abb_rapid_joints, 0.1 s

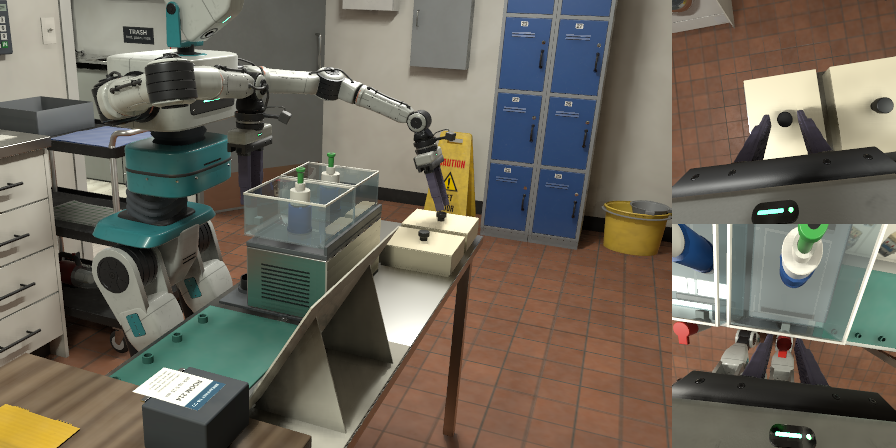R joints 107 35 -98 131 101 -82 95, 304 -102 239, 1 0 -100, -1 -100 0, 40. L joints 87 51 -108 53 101 -52 0, 636 481 111, 34 -1 -94, -2 -100 0, 50. Torso joints 362. Base. Camera 1041 -1440 687, -34 88 -32, 93 37 3
T_ROB_R: MoveAbsJ [106.6,34.5,-98.1,130.7,101.0,-82.2,95.0], vmax, fine, tool0;
T_ROB_R: g_MoveTo 40.3;
T_ROB_L: MoveAbsJ [86.8,50.8,-108.5,53.5,101.2,-52.0,0.1], vmax, fine, tool0;
T_ROB_L: g_MoveTo 49.9;
Set_torso [361.9];
Set_base [0.0,0.0,0.0];

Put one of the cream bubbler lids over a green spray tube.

T_ROB_R: MoveAbsJ [110.5,37.8,-96.2,131.3,106.1,-84.2,92.4], vmax, fine, tool0;
T_ROB_L: MoveAbsJ [83.8,49.4,-108.0,51.3,101.4,-49.7,-0.1], vmax, fine, tool0;
Set_base [-0.1,0.0,0.0];
